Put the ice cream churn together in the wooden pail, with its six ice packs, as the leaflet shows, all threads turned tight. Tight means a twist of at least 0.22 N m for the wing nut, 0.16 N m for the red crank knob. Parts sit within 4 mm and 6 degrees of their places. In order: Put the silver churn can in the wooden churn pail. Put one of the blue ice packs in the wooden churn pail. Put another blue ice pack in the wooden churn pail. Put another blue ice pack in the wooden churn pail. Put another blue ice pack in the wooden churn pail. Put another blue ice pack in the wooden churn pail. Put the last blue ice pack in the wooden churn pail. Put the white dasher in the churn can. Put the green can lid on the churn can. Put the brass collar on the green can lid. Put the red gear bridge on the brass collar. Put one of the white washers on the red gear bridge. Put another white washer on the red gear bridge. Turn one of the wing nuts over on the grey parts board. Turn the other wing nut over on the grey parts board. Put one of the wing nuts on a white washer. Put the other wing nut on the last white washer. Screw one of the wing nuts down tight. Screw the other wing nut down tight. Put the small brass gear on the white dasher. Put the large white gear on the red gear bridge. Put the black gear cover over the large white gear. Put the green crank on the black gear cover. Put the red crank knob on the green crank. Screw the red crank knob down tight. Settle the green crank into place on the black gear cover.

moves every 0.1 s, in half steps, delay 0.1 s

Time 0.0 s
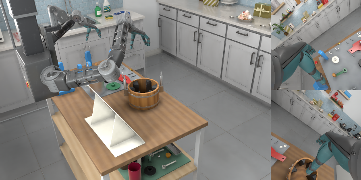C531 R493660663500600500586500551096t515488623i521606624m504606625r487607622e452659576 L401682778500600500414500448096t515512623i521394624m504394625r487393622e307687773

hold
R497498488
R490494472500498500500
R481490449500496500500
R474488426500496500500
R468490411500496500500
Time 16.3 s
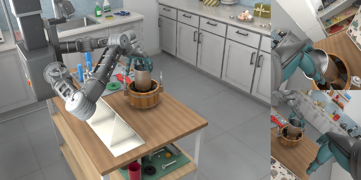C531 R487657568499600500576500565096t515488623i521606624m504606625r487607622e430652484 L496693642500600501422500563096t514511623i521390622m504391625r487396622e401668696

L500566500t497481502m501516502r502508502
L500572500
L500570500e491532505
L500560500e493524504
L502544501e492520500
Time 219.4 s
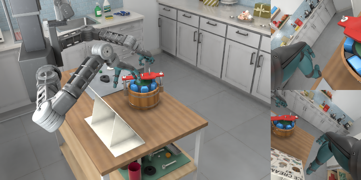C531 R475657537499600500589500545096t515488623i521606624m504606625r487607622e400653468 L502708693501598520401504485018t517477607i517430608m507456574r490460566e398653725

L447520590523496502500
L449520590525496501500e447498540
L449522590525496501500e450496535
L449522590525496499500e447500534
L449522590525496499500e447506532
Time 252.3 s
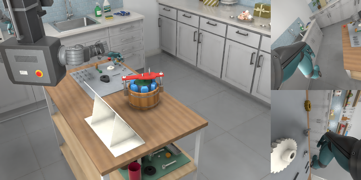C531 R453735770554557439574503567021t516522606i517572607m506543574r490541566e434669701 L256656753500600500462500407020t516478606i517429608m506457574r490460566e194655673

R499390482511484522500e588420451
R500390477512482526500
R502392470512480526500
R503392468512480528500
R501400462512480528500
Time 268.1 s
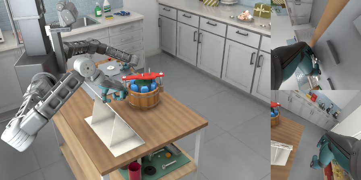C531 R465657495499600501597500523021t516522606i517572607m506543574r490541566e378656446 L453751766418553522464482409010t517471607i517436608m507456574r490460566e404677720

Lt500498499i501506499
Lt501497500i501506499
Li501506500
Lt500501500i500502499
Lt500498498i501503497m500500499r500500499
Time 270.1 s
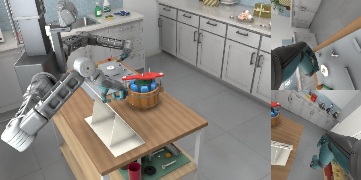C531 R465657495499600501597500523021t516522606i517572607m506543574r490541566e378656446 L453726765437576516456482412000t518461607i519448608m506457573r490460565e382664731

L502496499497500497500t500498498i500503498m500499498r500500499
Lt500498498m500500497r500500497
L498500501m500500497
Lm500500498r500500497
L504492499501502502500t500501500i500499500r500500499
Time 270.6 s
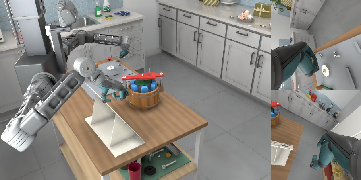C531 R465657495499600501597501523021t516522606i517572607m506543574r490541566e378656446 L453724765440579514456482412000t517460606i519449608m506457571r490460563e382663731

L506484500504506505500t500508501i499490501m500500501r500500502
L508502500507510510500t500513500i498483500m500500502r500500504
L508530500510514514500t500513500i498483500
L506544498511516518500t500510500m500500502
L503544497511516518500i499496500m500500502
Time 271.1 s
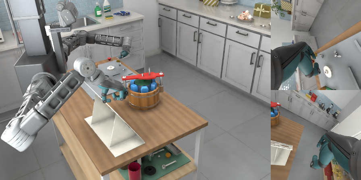C531 R465657495499600501597501523021t516522606i517572607m506543574r490541566e378656446 L454727766435572524450482415014t517473606i517432608m506457572r490460566e386666730

L503546497511516518500
L501546498511518518500
L501548498511516518500
L501548498511514516500
L501542498507512510500
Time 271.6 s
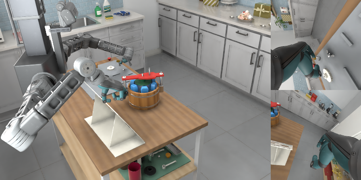C531 R465657495499600501597501523021t516522606i517572607m506543574r490541566e378656446 L455737766429558539441482421018t517476607i517430608m506457574r490460566e390670728

L499532498504508505500
L498518501
hold
L502500499500500500500
hold
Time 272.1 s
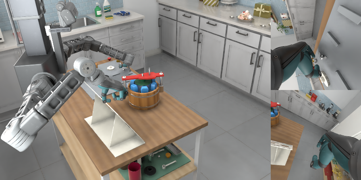C531 R465657495499600501597500523021t516522606i517572607m506543574r490541566e378656446 L455744766428553546438481424018t517476607i517430608m506457574r490460566e393673727

hold
hold
L500510500500494500500
L500520500500488500500
L500524500
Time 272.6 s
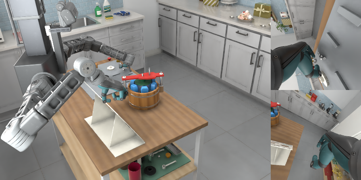C531 R465657495499600501597501523021t516522606i517572607m506543574r490541566e378656446 L455746765426553543441481421018t517476607i517430608m506457574r490460566e395674726

L500524500
L499520502
L501516502
L500508500500500500500
hold
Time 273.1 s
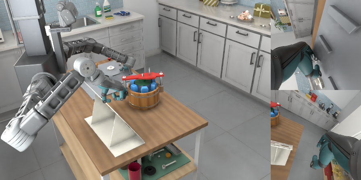C531 R465657495499600501597500523021t516522606i517572607m506543574r490541566e378656446 L455751766426553542442481421018t517476607i517430608m506457574r490460566e396676724

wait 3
Lt500495500i501505500
hold
Li501505500
Lt500498500i500505500
Lt500499500i500505500
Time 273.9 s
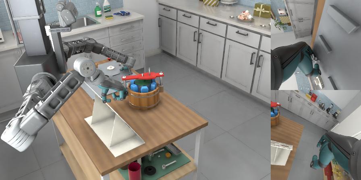C531 R465657495499600501597500523021t516522606i517572607m506543574r490541566e378656446 L455751766426553542442481421011t517472607i518434608m506457574r490460566e396676724

Lt500503500i501505500
Li501506500
Li501506500
Li501506500
Li501506500
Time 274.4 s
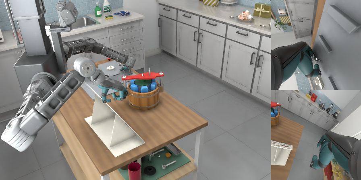C531 R465657495499600501597500523021t516522606i517572607m506543574r490541566e378656446 L455751766426553542442481421010t517474607i519442609m506457574r490460566e396676724

Li501506499
Lt500498499i500502498
L499502498t500495498i500503497m500500498r500500498
Lt500496499i500501498m500500497r500500497
Lm500500497
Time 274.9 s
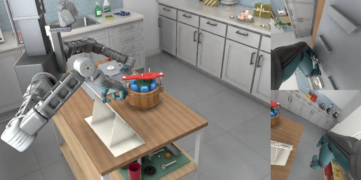C531 R465657495499600501597501523021t516522606i517572607m506543574r490541566e378656446 L455751766426553542442481421006t517472606i519446607m506457573r490460565e396676724

Li500502499m500500497r500500497
Lm500500497
Li501503499m500500497r500499497
Lt501498499i501504499m500500497
L500494500499500498500t501497499i501504498m500500497r500499497
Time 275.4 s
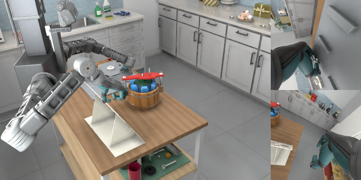C531 R465657495499600501597501523021t516522606i517572607m506543574r490541566e378656446 L455751766426553542442481421005t517472606i519446608m506457568r490459561e396676724

L500482500497500497500m500500497r500499497
L498474501491502490500
L497476503484502480500t500500499i500502499m500499499
L499482502478502473500m500499501r500500501
L500486500477502471500t500499500i500502500r500500502
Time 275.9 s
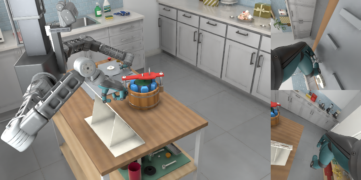C531 R465657495499600501597500523021t516522606i517572607m506543574r490541566e378656446 L455747766433564537439481423003t518470606i519448607m506456565r490458558e388671728

L499486498476504469500i500502500m500500502
L499488498475504472500t500496501i500501501m500501509r500502508
L500492500475502472500t500495501
L502494499476502469500t500495500m500500506
L501496498476504469500t500495500
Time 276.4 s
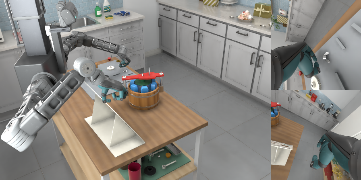C531 R465657495499600501597500523021t516522606i517572607m506543574r490541566e378656446 L456745765452585524432482429000t518467607i519449608m506457573r490460565e377665732

L501500498481504476500t500495500
Lt500495500
Lt500495500
Lt500499499i500501499
L499484496500502500500t500498498i501503498m500500498r500499498
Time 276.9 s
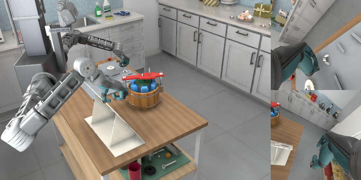C531 R465657495499600501597500523021t516522606i517572607m506543574r490541566e378656446 L457745764468594513428485433000t518460607i519448608m506457574r490460566e370662732

L499462488498506499500m500500497r501500497
L498436478497510497500m500500497
L497414470496514495500i500503499m500500497r500500497
L498402463494518495500m500500497
L497400461493520496500r500499498
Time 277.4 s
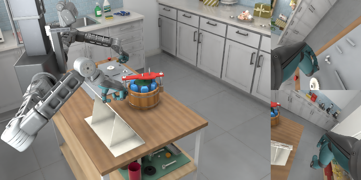C531 R465657495499600501597500523021t516522606i517572607m506543574r490541566e378656446 L456729758472595514421486440000t518460606i520449608m507456570r490460563e361656732

L496400459492520494500r500499498
L496400457492522494500
L495402454491524492500
L496404451491526492500
L496406449491526492500e478498496
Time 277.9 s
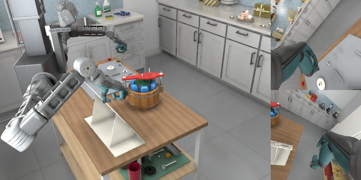C531 R465657495499600501597500523021t516522606i517572607m506543574r490541566e378656446 L456702746481597512410488459000t518461606i519449608m507456569r490459560e351652731

L495406447490526493500t500498499i500502499e487506498
L496408443490528493500i500501499
L496412437491528492500
L495416433492524494500
L494422429490524495500
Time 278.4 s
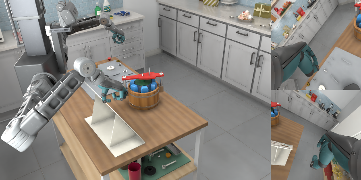C531 R465657495499600501597500523021t516522606i517572607m506543574r490541566e378656446 L455677730491599508402493484000t517461606i519449608m507457569r490459560e349652731

L495430420492522494500
L496438414492520494500
L494450408493520496500
L493462404494518495500
L495478418494514495500
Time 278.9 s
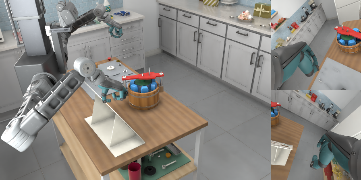C531 R465657495499600501597501523021t516522606i517572607m506543574r490541566e378656446 L454660706498600503400498505000t517461606i519449608m507457569r490459560e356653732

L497490438495510497500
L498498465t500499499
L499500488
hold
hold
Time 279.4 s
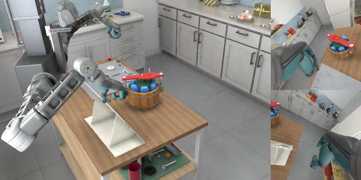C531 R465657495499600501597501523021t516522606i517572607m506543574r490541566e378656446 L453658695500600501401500511000t517461606i519449608m507457569r490459560e358653732

hold
B498503504
B494512514
Lt500498499 B489523527
B484533539
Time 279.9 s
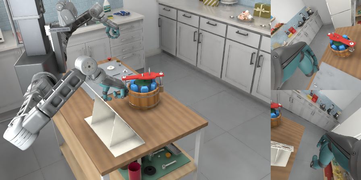C531 R466657503499600501596500527021t516522606i517572607m506543574r490541566e381656452 L446658703500600500400500506000t517461606i519449608m507457569r490459560e349653737

B480542549
B478549558
B479556564
B481560567
B483562567
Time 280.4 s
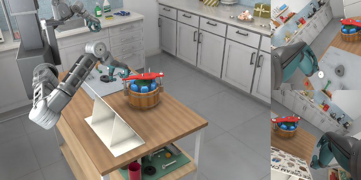C531 R468657556499600501588501548021t516522606i517572607m506543574r490541566e397656486 L404657746500600501401500484000t517461606i519449608m507457569r490459560e302653757

B487560565
B491556560
B494550554
Lt501497499i501502499 B497541545
B499531534
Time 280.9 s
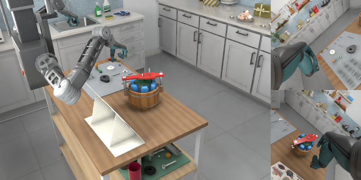C531 R462658611499600500575501566021t516522606i517572607m506543574r490541566e409656527 L359657783500600501407500463000t517461606i519449608m507457569r490459560e258653771

B500520522
Lt500498499i500502499 B501509510
hold
hold
hold
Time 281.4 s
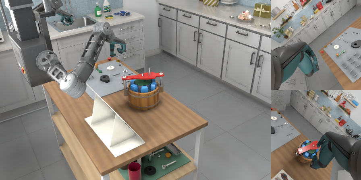C531 R462657620499600500573501569021t516522606i517572607m506543574r490541566e411656535 L352658788500600500409500460000t517460606i520449608m507457569r490459560e251653773

Lt500499499
hold
hold
hold
R498502523502502499500t500501500i500499500e506486505 Le493488496
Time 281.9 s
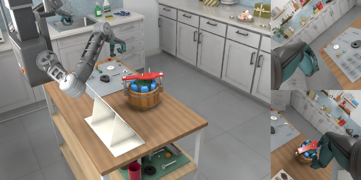C531 R461657620499600500573501569021t516522606i517572607m506543574r490541566e411656535 L352658788500600500409500459000t517461606i520449608m507457568r490459560e251653773

R498502551504504499500t500504499i500497499m500500498r500500498
R498504578506506500500t500501500i500499500m500501500r500499500
R498508599506508500500t500503499i500497499m500500499r500500498
R500510608508510500500t500499500i500500501m500500501r500500501
R501512610508510500500t500502500i500497500m500500499r500500499
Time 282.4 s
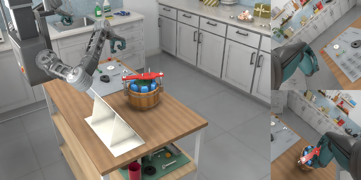C531 R461659642499600505577497564016t516525605i517569607m506544573r490540565e422650544 L352658788500600500409500459000t517461606i520449608m507457568r490459560e250652772

R498514609508510500500t500499501i500500501m500500501r500500501
R498518609511510501500t501503500i501497499m500500499r500500499
R500520608513512500500t501500500i500501500m500500501r500500501e546478572
R500524606510514499500
R500526606512514499500
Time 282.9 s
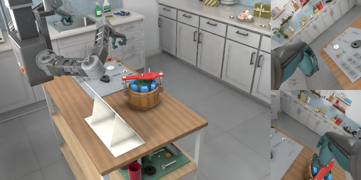C531 R461664672500599514584493554015t517526606i517568607m506544574r490540566e437644565 L352658788500600500409500459000t517461606i520449608m507457568r490459560e250652772

R500530606513512500500
R499532604513512500500
R499534602512514499500
R499540602512516499500
R500544600513516500500
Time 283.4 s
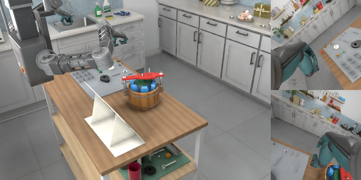C531 R461673702502597524590488542016t517525606i517569607m506544574r490540566e445644589 L352658788500600500409500459000t517461606i520449608m507457568r490459560e250652772

R499548598515514500500
R499552596515514500500
R498556594513516500500
R500560592512516499500
R500566587512514499500
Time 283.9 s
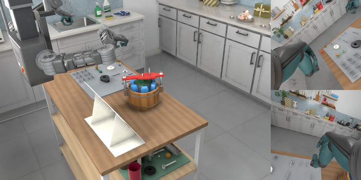C531 R461688728505594535595485527016t517525606i517569607m506544574r490540566e446651614 L352658788500600500409500459000t517461606i520449608m507457568r490459560e250652772

R499572582513512500500
R501578575511512501500
R502582570510514499500
R500590565510512499500
R500596556510512499500
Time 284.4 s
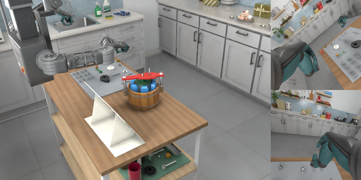C531 R461709749509590543598483514016t517525606i517569607m506544574r490540566e441663635 L352658788500600500409500459000t517461606i520449608m507457568r490459560e250652772

R501600546508512500500
R502604537508510500500 Lt500498499
R503608526508510500500
R501606516508508500500e467546530
R500584506506506498500e474524526
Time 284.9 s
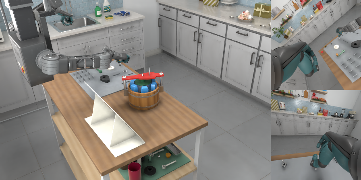C531 R461738759513587548598483503016t517525606i517569607m506544574r490540566e431677647 L351658788500600500409500459000t517461606i520449608m507457568r490459560e250652772

R502556501504504499500e483518520 Li500502499
R504528499e493512504 Lt501497499
R501512498e498504501
Lt500498499
Lt500498499
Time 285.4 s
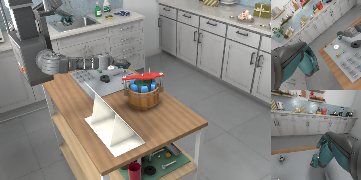C531 R461745759515586550598482501016t517525606i517569607m506544574r490540566e429679649 L352658788500600500409500459000t517461606i519449608m507457568r490459560e250651772

R500502500
R501514498
R501526498498502501500
R499530498
R500528500500500500500e492506509 Lt500499499
R500522500e494498508 Li500501499
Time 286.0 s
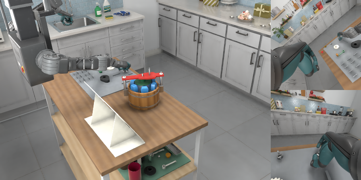C531 R461751759515586549599483501016t517525606i517569607m506544574r490540566e427682651 L351658788500600500409500459000t517461606i519449608m507457568r490459560e250652772

R502514499e496496507
R500508500
hold
Rt499499501
hold
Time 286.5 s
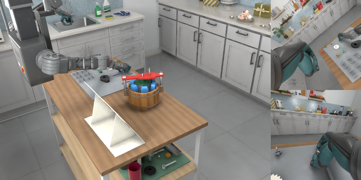C531 R461753759515586549599483501017t517525606i517569607m506544574r490540566e426681652 L352658788500600500409500459000t517461606i519449607m507457568r490459560e250652772

hold
R499504498
R499504496
Lt501498499
R499504498 Li501502499
Rt498499500
hold
Rt499504500i500496500 Li500502499
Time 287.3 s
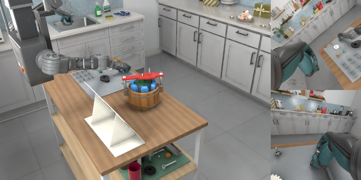C531 R461753759515586549599483501017t518525606i517569607m506544574r490540566e427681652 L352658788500600500409500459000t518461606i520449607m507457568r490459560e250652772

hold
Ri500496500
Rt499503500i500500501
Rt499503500i500501500
Rt499503500i500501500
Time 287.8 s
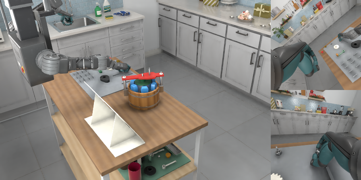C531 R461753759514586549599483501012t518528607i517567608m506544574r490540566e427681652 L351658788500600500409500459000t518461606i520449607m507457568r490459560e250652772

Rt499500499i500498499
Rt499502499i500495499m500500498r500500498
Rt499503498i501494498m500500497r500500497
Rm500500497
Rt500505499i501496499m500500497r500500497
Rm500500497r500500497
Rm500500497
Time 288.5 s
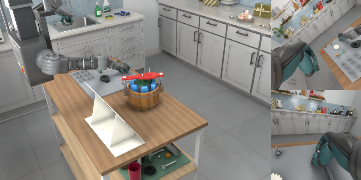C531 R461754759514586549599483501007t518530605i519560606m506544570r490540562e427681652 L351658788500600500409500459000t518461606i520449607m507457568r490459560e250652772

R502502499498500501500t499504499i500497500m500500497r500500497
R500500500488502503500m500500497 Lt500498499i500501499
R499496502477502507500t499504499i500496499m500500497r500501497e483498520
R499496502471502508500m500500497
R499496502469502509500t500501500i500497499m500501498r500501499e468504532
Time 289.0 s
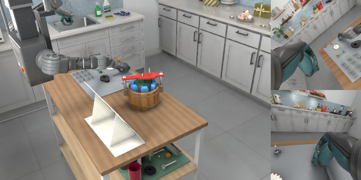C531 R461754758513590541599486501004t518533605i518560607m506544566r490540559e425681654 L352658788500600500409500459000t518461606i519449607m507457568r490459560e250652772

R499496502467504510500i500498499m500501501r500501501e454512541
R498502501467504510500m500500503
R496502501471502508500r500500502
R499496504477502507500
R498500499483502505500
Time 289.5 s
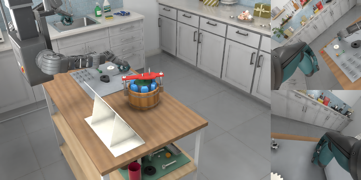C531 R461753758504599511600496502004t518533606i518560607m506544567r490542559e406681669 L352658788500600500409500459000t518461606i519449607m507457568r490459560e250652772

R496504493488500503500
hold
hold
hold
hold
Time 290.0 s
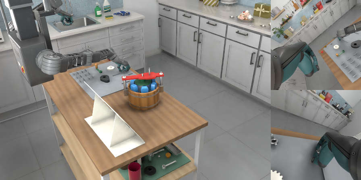C531 R460754757502600504600498502004t518533606i518560607m506544567r490541560e400680673 L352658788500600500409500460000t518461606i519449607m507457568r490459560e250652772

hold
hold
R500500500
R500500500
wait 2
R501498502498488499500
R499496504496474499500e564512461
R501496502496468499500
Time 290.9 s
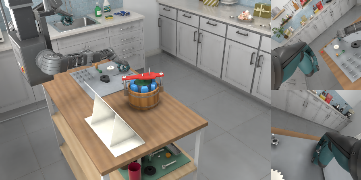C531 R460753757503600503600497508004t518533606i518560607m506544567r490541560e407681669 L351658788500600500409500459000t518461606i519449607m507457568r490459560e250652772

R497496505496468499500
R495498506494466500500
R495500506494466500500 Li500502499
R499502502496466499500
R499502502496466499500
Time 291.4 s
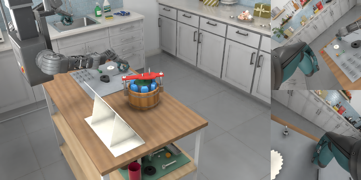C531 R459753758503600499592498539004t518533606i518560607m506544567r490541560e416682662 L352658788500600500409500459000t518461606i519449607m507457568r490459560e250652772

R497502505496466499500
R495502506496466499500
R497504505494468500500
R499506502496472501500
R499504502498484501500
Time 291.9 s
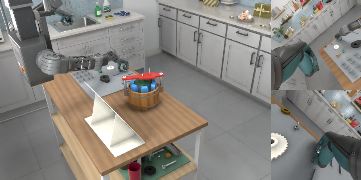C531 R459754759505600495576500566004t518533606i518560607m506544567r490541560e419683659 L352658788500600500409500459000t518461606i519449607m507457568r490459560e250652772

R500502500
hold
hold
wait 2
R498502501
hold
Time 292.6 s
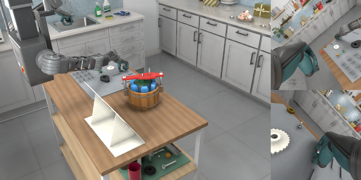C531 R458754759505600495573500569004t518533606i518560607m506544567r490541560e419683659 L352658788500600500409500459000t518461606i519449607m507457568r490459560e250652772

hold
Rt501500500i500498499
Rt500500501i500499500
Rt500498500i500502500
Rt499495501i499505500
